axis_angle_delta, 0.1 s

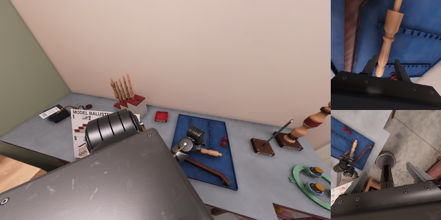R 444 -108 565, 0 0 -100, 0 -100 0, 110. L 474 288 79, 35 -2 -94, 68 69 24, 48. Base. Head 60 42. Camera 92 72 758, 37 64 -67, 87 -50 0

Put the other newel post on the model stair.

right position: 0.0 0.0 0.0
left position: 0.1 0.0 -0.7
base: 0.0 0.0 0.0
